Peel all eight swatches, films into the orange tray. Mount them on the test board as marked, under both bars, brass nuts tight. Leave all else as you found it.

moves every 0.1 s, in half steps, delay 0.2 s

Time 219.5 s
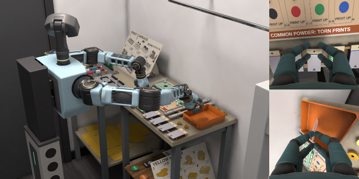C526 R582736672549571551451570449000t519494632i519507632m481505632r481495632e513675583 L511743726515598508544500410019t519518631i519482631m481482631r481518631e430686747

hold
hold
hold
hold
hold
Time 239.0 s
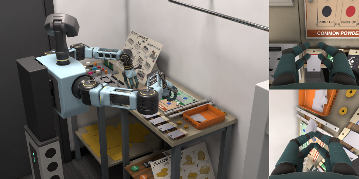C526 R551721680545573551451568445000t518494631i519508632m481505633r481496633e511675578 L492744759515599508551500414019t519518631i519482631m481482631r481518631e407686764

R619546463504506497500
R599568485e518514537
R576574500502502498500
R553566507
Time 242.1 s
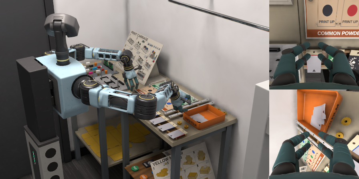C526 R558730673546573551452569446021t519481631i519518631m481518631r481482631e509678573 L492745759515599509551500414019t519518631i519482631m481482631r481518631e407687763

R353510598495494505500
R355510598497494505500
R355510598497494505500
R355510598496494503500
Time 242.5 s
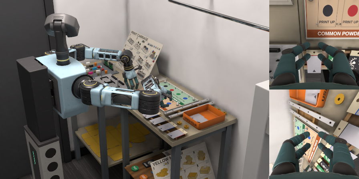C526 R537732687543575550452566443020t519482631i519518631m481518631r481482631e513678582 L492745759515599508551500414019t519518631i519482631m481482631r481518631e407687763

R355510598496494503500
R357510598497494505500
R357512600495494505500e489508652
R359516599495492505500
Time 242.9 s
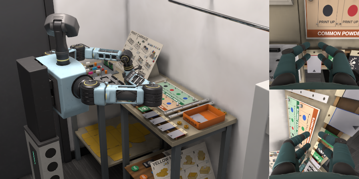C526 R511734705540577549452564439020t519482631i519518631m481518631r481482631e517680608 L492745759515599508551500414019t519518631i519482631m481482631r481518631e407687763

R362522603
R367530606496494503500
R374538608497494505500
R380546609497492505500
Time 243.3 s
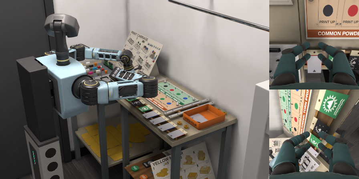C526 R488738722537580548453561436020t519482631i519518631m481518631r481482631e511682633 L492745759515599508551500414019t519518631i519482631m481482631r481518631e407687763

R391546605
R405544594498494502500
R427534573
R450526552500496502500
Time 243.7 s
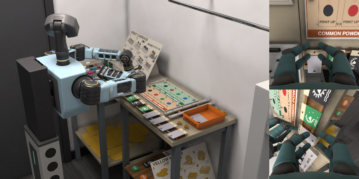C526 R471745738534581547453558433020t519482631i519518631m481518631r481482631e500687649 L492745759515599508551500414019t519518631i519482631m481482631r481518631e407687763

R471514529
hold
hold
R502500498
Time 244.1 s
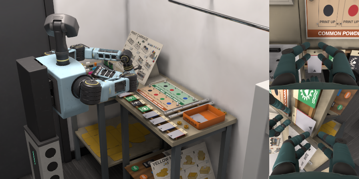C526 R462749746533582547454557432020t519482631i519518631m481518631r481482631e489690659 L492745759515599508551500414019t519518631i519482631m481482631r481518631e407687763

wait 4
L499498496
hold
hold
R507504505 L501506496
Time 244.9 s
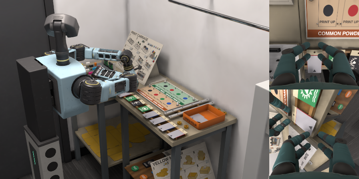C526 R462749746532582548454557432020t519482631i519518631m481518631r481482631e488691659 L492745759515599508551500414019t519518631i519482631m481482631r481518631e407687763

R513510514 L501516496
R520512518 L499522496
R522508516 L499522496
R521504514 L500516498
R519500510
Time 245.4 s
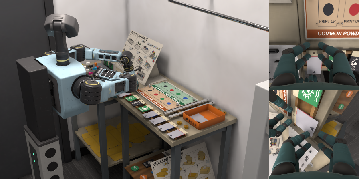C526 R464751749532582547454557432020t519482631i519518631m481518631r481482631e487691660 L492748759515599508551500414019t519518631i519482631m481482631r481518631e408688763

R514500507
hold
Lr500500501
hold
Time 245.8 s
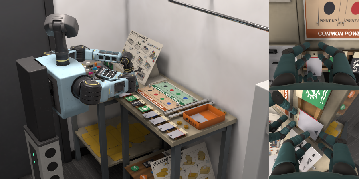C526 R467751751532582547454557432020t519482631i519518631m481518631r481482631e487692660 L492748759515599508551500414019t519518631i519482631m481482631r481518631e408688763

Lm500500501
hold
R502498498t500505500i500496501m500494500r500505500 Lm500500501
R501496496
Rt500505500i500496500m500494500r500505500
R501496494t500505500i500494500m500494500r500505500
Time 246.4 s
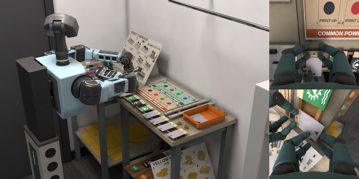C526 R467751751532582548454558432016t519484631i519517631m481516631r481484631e487692660 L492748759515599508551500414019t519518631i519482631m481482631r481518631e408688763

Rt500505500i500494500m500494500r500505500
R501496494t500505500i500495500m500494500r500505500
R501496494t500505500i500495500m500494500r500505500 Lm500500501
R501496494t500505500i500494500m500494500r500505500
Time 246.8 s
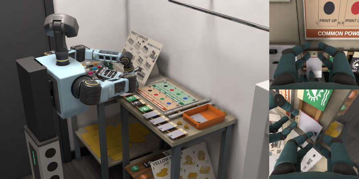C526 R467750750532582548454558432003t519491631i519510631m481508631r481490631e488691659 L492748759515599508551500414019t519518631i519482631m481482631r481518631e408688763

R501496494t500505500m500494500r500505500
R501496494t500506499i500493499m500494499r500506499
R503492495t500504499i500492499r500507499
R508486498t500509496i500487495m500487494r500512495
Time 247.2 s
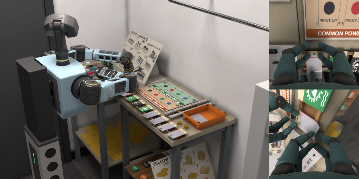C526 R467750750532582548454558432000t518493632i519508633m481505633r481492632e488691659 L492748759515599508551500414019t519518631i519482631m481482631r481518631e408688763

R511478502t500521488i500471482m500471481r500528482 Lm500499501
R511474504t500530480i500459467m500459466r500540468
R509468502t500533477i500457462m500457461r500542463
R506462501i500457463m500457462r500541464
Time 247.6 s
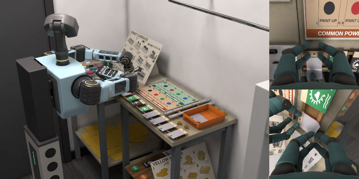C526 R469747750532582548454558432000t518493632i519507633m481504632r481494632e489690659 L492748759515599508551500414019t519518631i519482631m481482631r481518631e408688763

R502456498
R499454494
R500448480 L500498498
R502440459502502498500 L500484498
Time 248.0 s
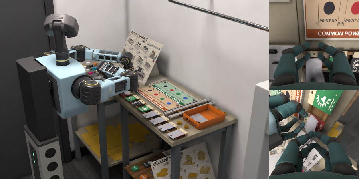C526 R469741750532582547454557432000t518494632i519507633m481504632r481495632e490688658 L492748759515599508551500414019t519518631i519482631m481482631r481518631e408688763

R518438431504504497500 L500466498
R543446403504504497500e569468430 L499446496
R571458383504506497500 L499442494502500500500
R594468376504506497500 L499450496m500501499
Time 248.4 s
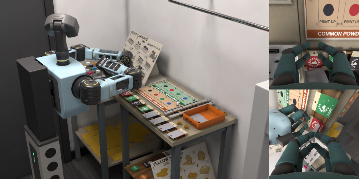C526 R472731741534581549454559434000t518494632i519507633m481504632r481495632e498682652 L492744759515599508551499414019t519518631i519482631m481481632r481518632e407687763

R612476382503506495500t501531478 L499466496
R627482394503508495500
R633486403503508495500
R638488408
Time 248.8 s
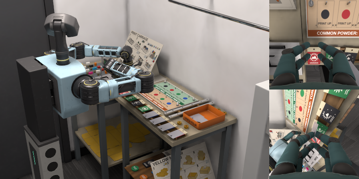C526 R489726723537578550453562437000t517494632i519507633m481504632r481495632e511679632 L492738759515598509551500414019t519518631i519482631m481482631r481518632e407684764

R640488409503506495500
R640486409503506495500
R638486410503508495500
R639486412503508495500
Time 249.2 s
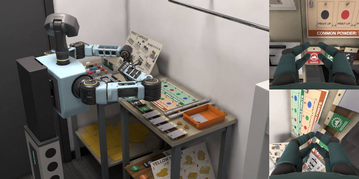C526 R513724708540577550453564440000t517494632i519507633m481504632r481495632e517678609 L492737759515598509551500414019t519518631i519482631m481482631r481518632e407684764

R639488412503506495500
R639488412505506495500
R639488412505506497500e480492416 L498498498
R639486412505508495500
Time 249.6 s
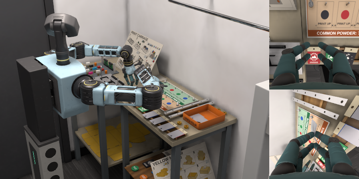C526 R536722694543575551452566443000t517494632i519507633m481504632r481495632e515678590 L492737759515598509551500414019t519518631i519482631m481482631r481518632e407684764

R639488413505508495500
R640492415505508495500
R635506424
R625528441503504495500
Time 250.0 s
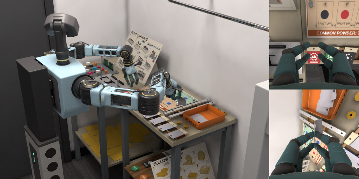C526 R560721681546572551451569447000t517494631i519507633m481504632r481495632e512677579 L492737759515598509551500414019t519518631i519482631m481482631r481518632e407684764

R609550463
R591568485502504498500
R569572500
R547564509500502498500
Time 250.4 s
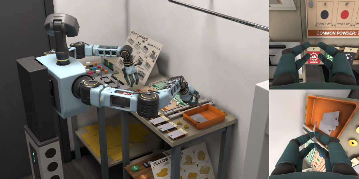C526 R580727673548571551451570449000t517494631i519507633m481504632r481495632e512680580 L492737759515598509551500414019t519518631i519482631m481482631r481518632e407684764

R526546509
R512524508
hold
hold
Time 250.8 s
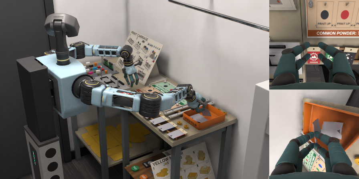C526 R586736674549571551451570449000t517494631i519507633m481504632r481495632e514683585 L492737759515598509551500414019t519518631i519482631m481482631r481518632e407684764

R496498501
hold
hold
hold
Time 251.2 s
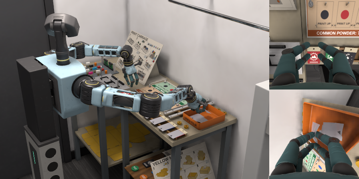C526 R587736674549571551451571449000t517495631i519507633m481504632r481495632e514683586 L492737759515598509551500414019t519518631i519482631m481482631r481518632e407684764

Rt501530479 L498500502
hold
hold
hold
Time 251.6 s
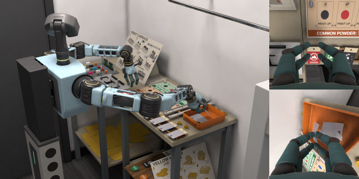C526 R587736675549571551451571449000t517495631i519507633m481504632r481495632e514683586 L492737759515598509551500414019t519518631i519482631m481482631r481518632e407684764

hold
hold
hold
hold
